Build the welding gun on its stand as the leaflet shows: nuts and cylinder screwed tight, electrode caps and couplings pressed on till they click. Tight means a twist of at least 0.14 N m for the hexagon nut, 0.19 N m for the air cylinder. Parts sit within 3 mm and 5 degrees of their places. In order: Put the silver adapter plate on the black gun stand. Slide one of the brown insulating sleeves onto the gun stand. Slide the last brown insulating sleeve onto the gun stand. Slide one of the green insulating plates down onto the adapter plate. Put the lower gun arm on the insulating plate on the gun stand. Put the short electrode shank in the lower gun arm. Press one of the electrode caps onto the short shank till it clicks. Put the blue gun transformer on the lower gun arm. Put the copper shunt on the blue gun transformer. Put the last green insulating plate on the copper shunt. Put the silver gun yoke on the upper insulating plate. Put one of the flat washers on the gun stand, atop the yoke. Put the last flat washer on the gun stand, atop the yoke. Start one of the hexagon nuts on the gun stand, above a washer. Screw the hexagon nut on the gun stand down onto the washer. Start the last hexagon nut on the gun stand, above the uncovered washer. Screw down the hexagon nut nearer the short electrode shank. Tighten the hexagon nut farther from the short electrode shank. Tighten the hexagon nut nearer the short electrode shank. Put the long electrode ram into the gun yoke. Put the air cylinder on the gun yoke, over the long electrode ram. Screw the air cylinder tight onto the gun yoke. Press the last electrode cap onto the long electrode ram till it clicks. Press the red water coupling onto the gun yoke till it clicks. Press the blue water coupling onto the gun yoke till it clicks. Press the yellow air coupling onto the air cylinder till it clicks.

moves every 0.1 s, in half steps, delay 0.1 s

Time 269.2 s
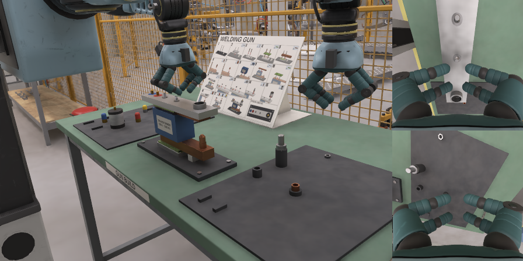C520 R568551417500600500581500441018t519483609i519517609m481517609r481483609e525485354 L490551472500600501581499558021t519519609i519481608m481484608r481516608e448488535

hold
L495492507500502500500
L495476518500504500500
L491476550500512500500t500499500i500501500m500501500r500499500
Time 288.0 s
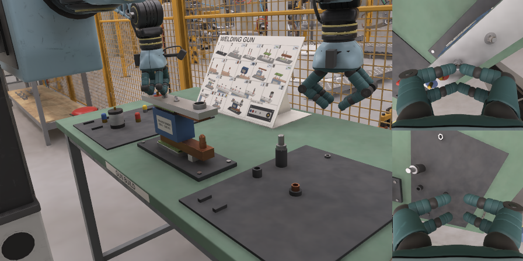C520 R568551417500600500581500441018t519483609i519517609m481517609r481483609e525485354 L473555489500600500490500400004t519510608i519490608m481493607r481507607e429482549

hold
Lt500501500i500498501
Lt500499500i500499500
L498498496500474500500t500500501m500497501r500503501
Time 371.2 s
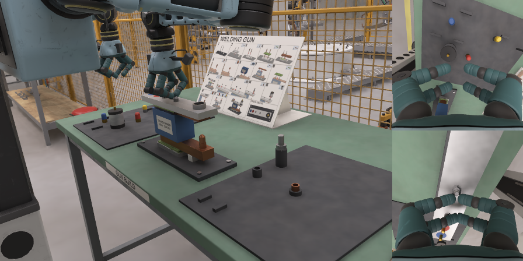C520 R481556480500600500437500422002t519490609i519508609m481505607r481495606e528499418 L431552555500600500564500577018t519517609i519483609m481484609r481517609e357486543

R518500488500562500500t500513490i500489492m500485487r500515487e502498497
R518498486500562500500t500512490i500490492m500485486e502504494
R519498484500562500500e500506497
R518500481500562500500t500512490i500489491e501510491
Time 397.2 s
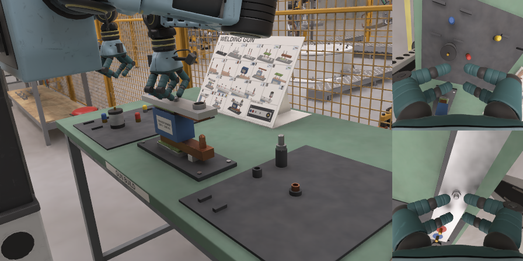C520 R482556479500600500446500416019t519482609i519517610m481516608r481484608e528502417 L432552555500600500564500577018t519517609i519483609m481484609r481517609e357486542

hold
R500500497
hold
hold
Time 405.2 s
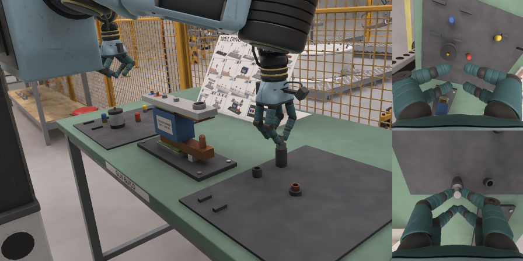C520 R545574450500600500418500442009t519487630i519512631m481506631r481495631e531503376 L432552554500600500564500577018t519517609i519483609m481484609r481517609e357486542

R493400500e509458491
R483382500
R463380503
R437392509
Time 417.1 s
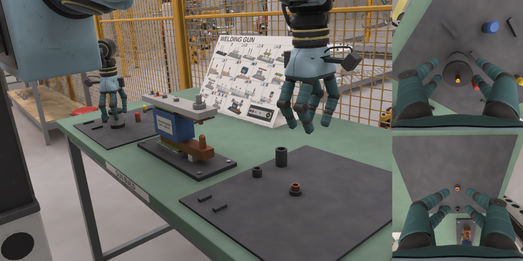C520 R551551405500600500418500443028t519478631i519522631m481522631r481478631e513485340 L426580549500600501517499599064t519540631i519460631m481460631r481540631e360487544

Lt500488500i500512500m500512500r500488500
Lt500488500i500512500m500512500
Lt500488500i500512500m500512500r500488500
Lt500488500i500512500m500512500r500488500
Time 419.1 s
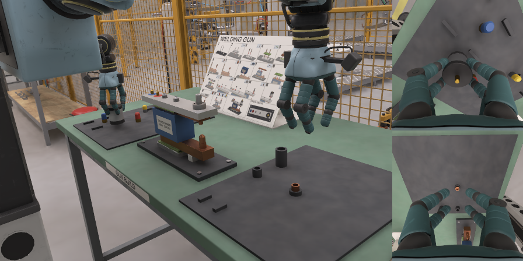C520 R551551406500600500418500443028t519478631i519522631m481522631r481478631e513485340 L427574550500600501517499599030t519522630i519477631m481477631r481523631e358487543

L500346493t499480492i500533484m500533484r500469485
L510350483t499477490i500536481m500536481r500465482
L526368467497498500500t499476490i500537480m500538480r500464481
L559402444497496500500
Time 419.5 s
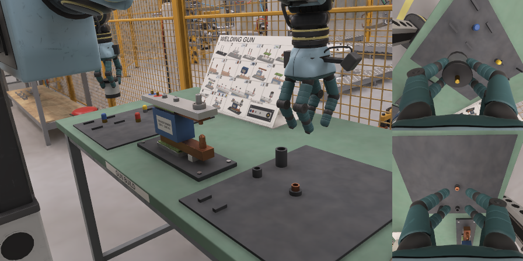C520 R551551405500600500418500443028t519478631i519522631m481522631r481478631e513485340 L428550548501600501517499599029t519522630i519477631m481477631r481522631e352487538

L591432423499494502500m500538479r500464480
L611456402499494502500
L616470384500492500500
L606476367500492500500e668460560
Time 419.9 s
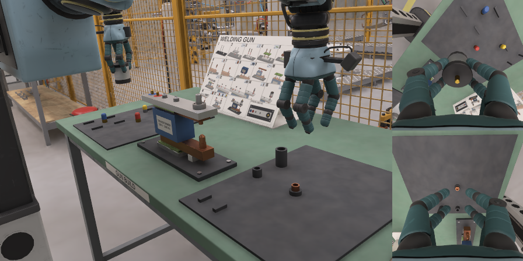C520 R551551406500600500418500443028t519478631i519522631m481522631r481478631e513485340 L443538535500600501513499599029t519522630i519477631m481477631r481522630e364484547

L594478356498492499500e675456540
L585480349498492499500e681456520
L580480348498492499500e688460498
L586480350498492499500e691464476
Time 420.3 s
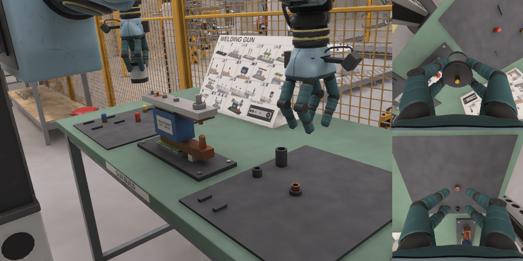C520 R551551405500600500418500443028t519478631i519522631m481522631r481478631e513485340 L459535512499600502508499600029t519522630i519477631m481477631r481522630e393477556

L593480355497492498500e686468452
L599480360497492498500e675474433
L601480361497492498500e664482413
L603480362497492498500e645482402
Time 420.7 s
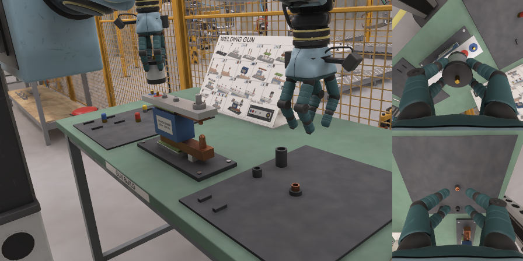C520 R551551405500600500418500443028t519478631i519522631m481522631r481478631e513485340 L476532488499600502503498600029t519522630i519477631m481477631r481522630e425471549

R496498499 L601480363497490498500e631486387
L601482363497490498500e615492378
L597484370498492499500
L570504400
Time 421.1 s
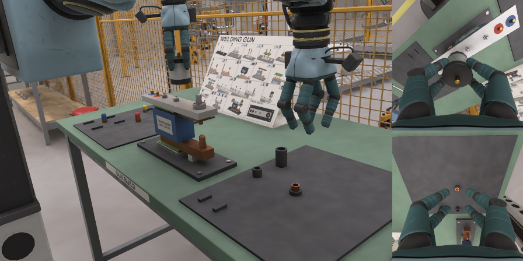C520 R551551405500600500418500443028t519478631i519522631m481522631r481478631e513485340 L494529466498600501498499600029t519522630i519477630m481477631r481522630e449468531

L542524437498496496500
L518526471
hold
L498504499
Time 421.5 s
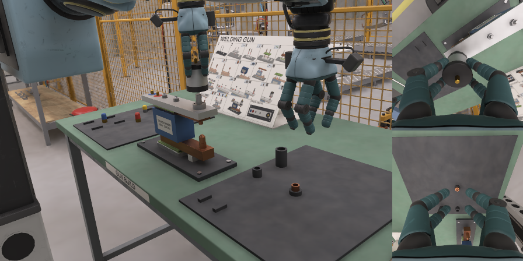C520 R551551405500600500418500443028t519478631i519522631m481522631r481478631e513485340 L501532455499600501496499600029t519522630i519477630m481477631r481522630e458470518

hold
hold
hold
hold
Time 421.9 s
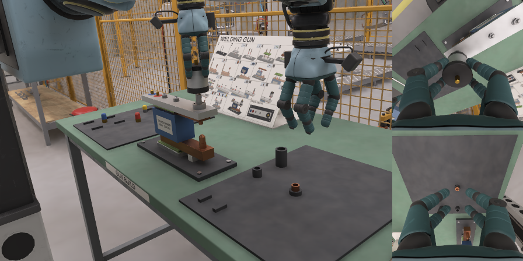C520 R551551405500600500418500443028t519478631i519522631m481522631r481478631e513485340 L502532455500600500496500600029t519522630i519477630m481477631r481522630e459470518

hold
L493498503
hold
hold
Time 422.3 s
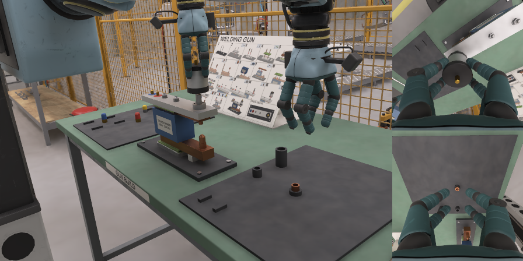C520 R551551405500600500418500443028t519478631i519522631m481522631r481478631e513485340 L501532455500600500496500600029t519522630i519477630m481477631r481522630e458470518

hold
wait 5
L496508502
L496518502t499477491i501537480m501538479r501464481
L496524502
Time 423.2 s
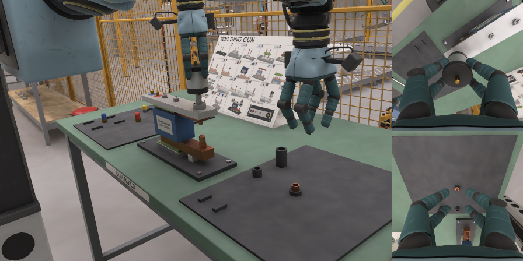C520 R551551405500600500418500443028t519478631i519522631m481522631r481478631e513485340 L501533455500600500496500600029t519522630i519477630m481477631r481522630e458470518

L497520500
L497512500
hold
hold
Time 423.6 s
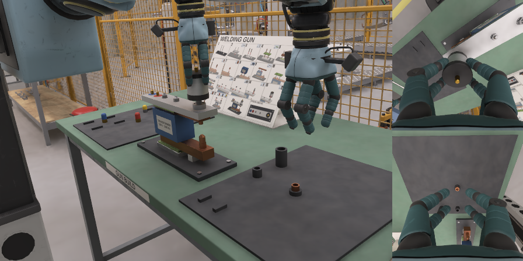C520 R551551405500600500418500443028t519478631i519522631m481522631r481478631e513485340 L501537455500600500496500600029t519522630i519477630m481477631r481522630e459472518

hold
L496504499t499479492i501536481m501536480r501465482
L496512499t499480493i501533483m501534482r501468484
L496520499t499482494i501531485m501532484r501470486
L496522499t499483494i501530486m501531485r501471487
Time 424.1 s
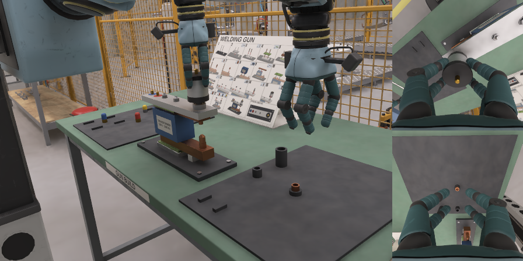C520 R551551405500600500418500443028t519478631i519522631m481522631r481478631e513485340 L501538455500600500496500600029t519522630i519477630m481477631r481522630e459472518

L496520499i501529487m501530486r501472488
L497514500500508500500t499484495i501528487m501529486r502472488
L497508500500550500500i502528488m502529487r502473488
L496502502500598500500i502527488m502528487r502473488
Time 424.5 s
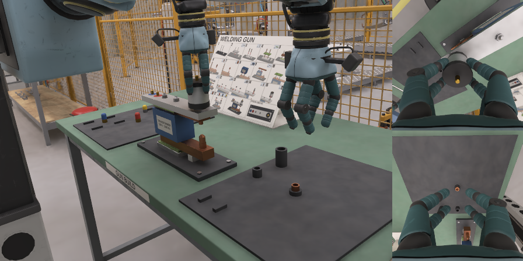C520 R551551405500600500418500443028t519478631i519522631m481522631r481478631e513485340 L501542455500600500499500600029t519523630i519477630m481477630r481523631e459474518

L496502502500632500500i502527488m502528487r502473488
L497502500500646500500t499484495i502527488m502527487r502473488
L497502500500652500500i502526488m502527488r502473489
L499500502500652500500i502526489m502527488r502473489
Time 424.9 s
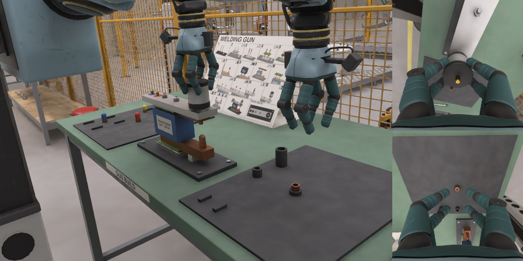C520 R551551405500600500418500443028t519478631i519522631m481522631r481478631e513485340 L501542455500600500567500575029t519523630i519477630m481477630r481523631e459476518

L499500502500652500500i502526489m502527488r502473489
L499500502500652500500t499485495i502526489m502527488r502473489
L500500500500654500500i502526489m502527488r502473489
L500500500500654500500i502526489m502527488r502473489
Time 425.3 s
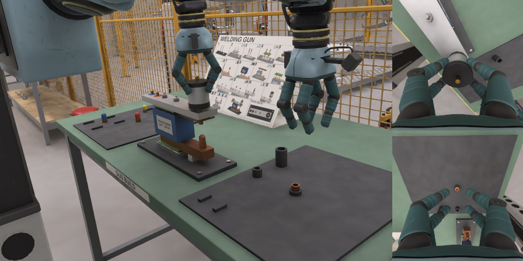C520 R551551405500600500418500443028t519478631i519522631m481522631r481478631e513485340 L501542455500600500600500495029t519523630i519477630m481477630r481523631e459477519

L498500499500652500500i502526489m502527488r502474489
L498500499500652500500i502526489m502527488r502474489
L498500499500652500500i502526489m502527488r502474489
L498500499500654500500i502526488m502527488r502473489
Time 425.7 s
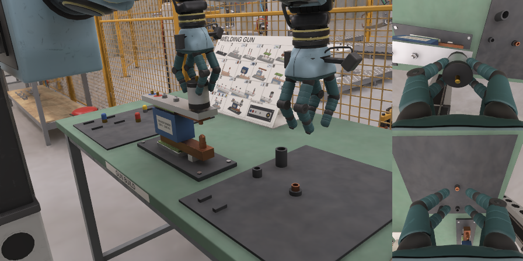C520 R551551405500600500418500443028t519478631i519522631m481522631r481478631e513485340 L501542455500600500558500419029t519523630i519477630m481477630r481523631e460479518

L498500499500654500500i502526488m502527488r502473489
L497502498500652500500i502526489m502527488r502473489
L497502498500652500500i502526489m502527488r502474489
L497500498500652500500i502526489m502527488r502474489
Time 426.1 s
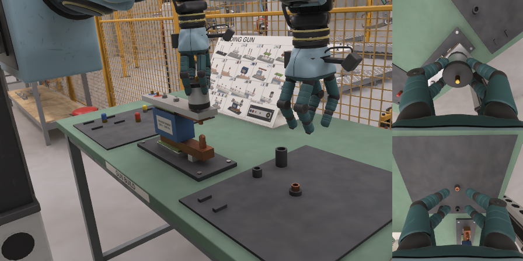C520 R551551405500600500418500443028t519478631i519522631m481522631r481478631e513485340 L501542455500600500473500404029t519523630i519477630m481477630r481523631e460480518

L497500498500654500500i502526488m502527488r502474489
L497500498500654500500i502526489m502527488r502473489
L497500498500652500500i502526489m502527488r502473489
L497500498500652500500i502526489m502527488r502473489
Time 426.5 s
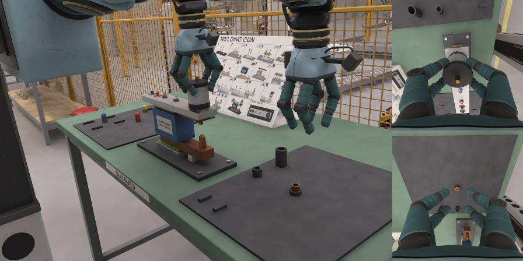C520 R551551405500600500418500443028t519478631i519522631m481522631r481478631e513485340 L501542455500600501408500461029t519523630i519477630m481477630r481523631e460481519

L496500499500652500500t498485495i502526489m502527488r502473489
L496500499500644500500i502526489m502527488r502473489
L496500499500604500500i502526489m502527489r502473489
L496500499500556500500i502526489m502527488r502473489
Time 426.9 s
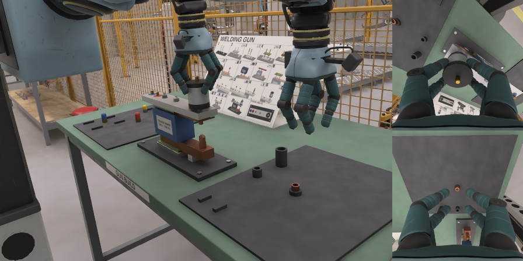C520 R551551405500600500418500443028t519478631i519522631m481522631r481478631e513485340 L501542455500600500410500544029t519523630i519477630m481477630r481523631e460481519

Li502526489m502527488r503473489
Li502526489m502527488r503473489
Li503526489m502527488r503473489
Li503526489m502527488r503473489
L496502499t500492498i501514495m501514495r501486495
Lt501500500i500501500m500501500r500501500
Lt500502500i500498500m500498500r500502500
Lt499504500i500496500m500496500r500504500
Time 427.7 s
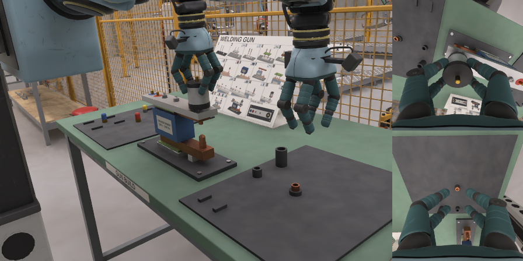C520 R551551405500600500418500443028t519478631i519522631m481522631r481478631e513485340 L501542455500600500418500558031t520524630i519476630m481476630r481524631e460481519

Lt499507500i500493500m500494500r500506500
Lt499507500i500493500m500493500r500507500
Lr500505500
Lt500502501i500498501m500498501r500502501
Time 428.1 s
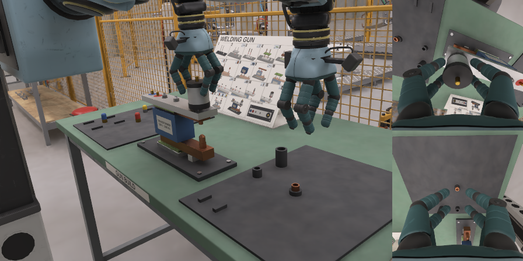C520 R551551405500600500418500443028t519478631i519522631m481522631r481478631e513485340 L501543455500600500418500558045t518531630i519470630m481470630r481531631e460482519

L497498500500474500500
L497498500500426500500
L498498499500382500500
L498500499500358500500
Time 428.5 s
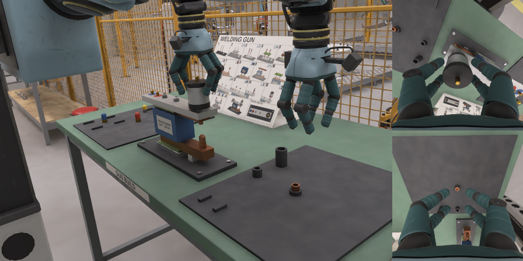C520 R551551405500600500418500443028t519478631i519522631m481522631r481478631e513485340 L501543455500600501407500537047t518532631i519469631m481468631r481532632e460481519

L497500500498350499500
L497500500500348497500
L499498502501348498500
L499498502500348500500
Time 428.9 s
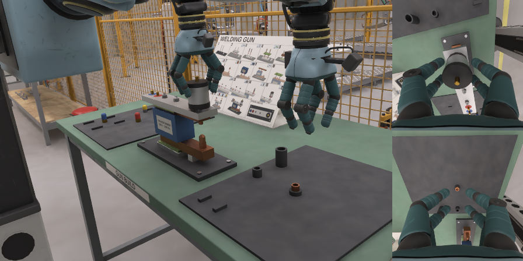C520 R551551405500600500418500443028t519478631i519522631m481522631r481478631e513485340 L501543455500600500412500452047t518532631i519469631m481469631r481532632e460481519

L497498500500348500500
L497498500501348498500
L497500500501348498500
L498500503501348498500
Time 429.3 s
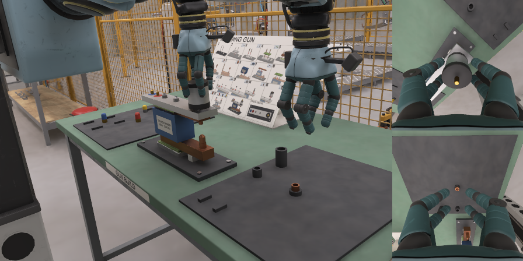C520 R551551405500600500418500443028t519478631i519522631m481522631r481478631e513485340 L502543455499600501482500402047t518532631i519469631m481469631r481532632e460481518

L498500503500348497500
L496498502498348499500
L496498502500348500500e500488497
Re500500500 L496498502500348500500
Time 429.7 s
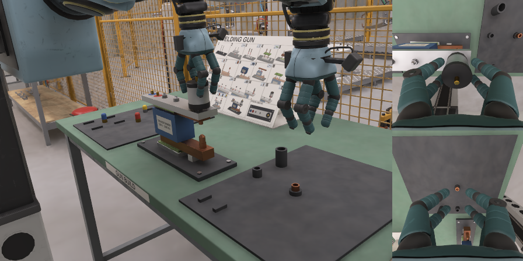C520 R551551405500600500418500443028t519478631i519522631m481522631r481478631e513485340 L502543455500600500565500424047t518532631i519469631m481469631r481532632e460480519

L497500500500348500500
L496498499500348500500
L494500501500346500500
L494500501500346500500
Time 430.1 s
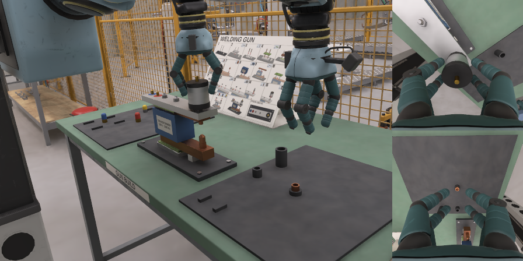C520 R551551405500600500418500443028t519478631i519522631m481522631r481478631e513485340 L501543455500600500600500503047t518532631i519469631m481469631r481532632e459477518

L496498502500346500500
L497498500500348500500
L496498499500348500500
L496500499500348500500e501500498
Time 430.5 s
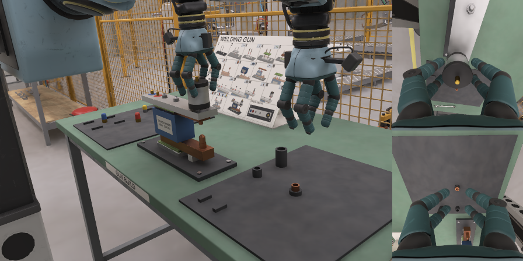C520 R551551405500600500418500443028t519478631i519522631m481522631r481478631e513485340 L501543455500600500568500573047t518532631i519469631m481469631r481532632e459475518

L496500499500374500500t500488500i500512500m500512500r500487500
L497500500500422500500
Lt500488500i500513500m500513500r500487500
Lt500498499i500505498m500505498r500494498
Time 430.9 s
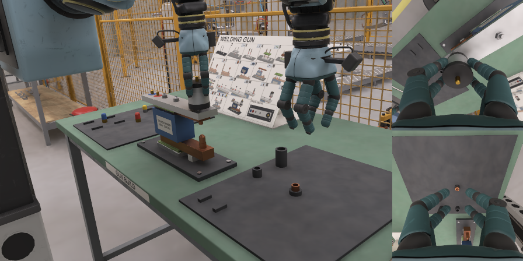C520 R551551405500600500418500443028t519478631i519522631m481522631r481478631e513485340 L501543455500600500498500600033t519524632i519475632m481475632r481525632e459475518

Lt500491496i500517493m500517493r500483493
Lt500484493i500527488m500527488r500472488
Lt500485494i500524490m500525490r500474489
Lt500484494i500526489m500526489r500472488
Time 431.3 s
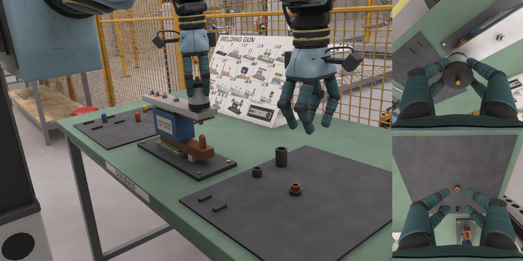C520 R551551405500600500418500443028t519478631i519522631m481522631r481478631e513485340 L501543455500600500496500600030t519523630i519477631m481477631r481524631e460475518

L497496500500526500500t499484494i500527488m500527488r500471487
L497496500500574500500
L497496500500618500500
L496496502500642500500
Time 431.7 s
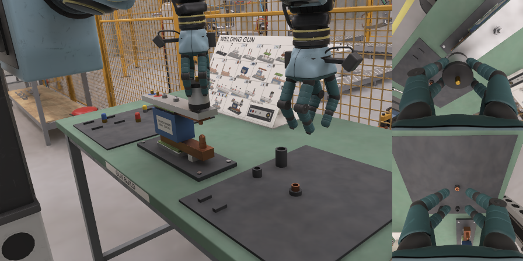C520 R551551405500600500418500443028t519478631i519522631m481522631r481478631e513485340 L501543455500600500520500598029t519522630i519477631m481477631r481524631e460476518

L497496500500650500500
L497496500500652500500
L499496502500652500500
L499496502500652500500
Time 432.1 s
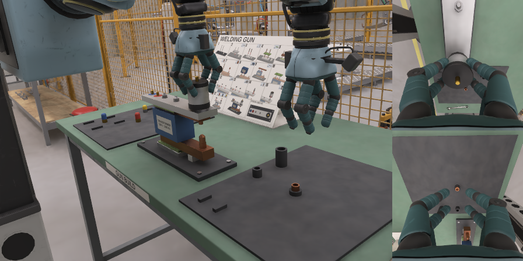C520 R551551405500600500418500443028t519478631i519522631m481522631r481478631e513485340 L501543455499600500588500548029t519522630i519477631m481477631r481524631e460477518

L497496500500652500500
L498496499500652500500
L498496499500652500500
L498496499500652500500
